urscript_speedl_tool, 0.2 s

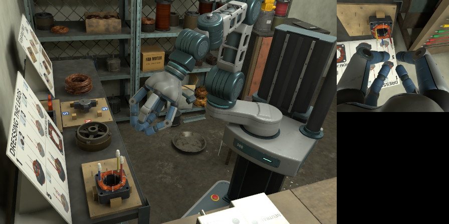R -35 455 649, -47 77 -44, -20 -58 -79, 26, tips 0 -22 157, 22 0 158, 0 22 157, -22 0 158. Base. Camera 704, 4 53 85, 100 -8 0

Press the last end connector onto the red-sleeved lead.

halt
